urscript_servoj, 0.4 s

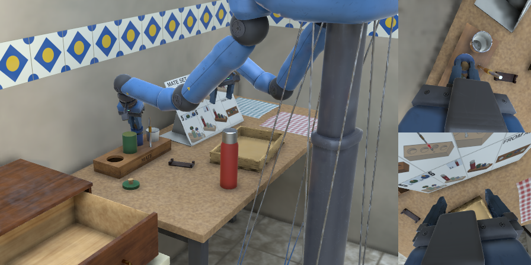R joints 5 24 90 0 -105 -2, 603 -260 179, 17 -1 -99, -5 -100 0, 94. L joints 3 37 58 24 -84 -66, 692 159 139, 21 -39 -90, -88 -47 0, 18. Torso joints 754. Base. Camera -860 1402 866, 65 -67 -36, -72 -69 0
servoj([0.0872, 0.4217, 1.5740, 0.0055, -1.8252, -0.0327]) # right
rq_move(0) # right
servoj([0.0541, 0.6450, 1.0061, 0.4174, -1.4587, -1.1463]) # left
rq_move(205) # left
set_torso([0.754])
set_base([0.000, 0.000, 0.0000])

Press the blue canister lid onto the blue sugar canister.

servoj([0.0516, 0.6491, 0.9614, 0.4183, -1.4192, -1.1603]) # left
rq_move(255) # left
set_base([0.000, 0.000, -0.0002])
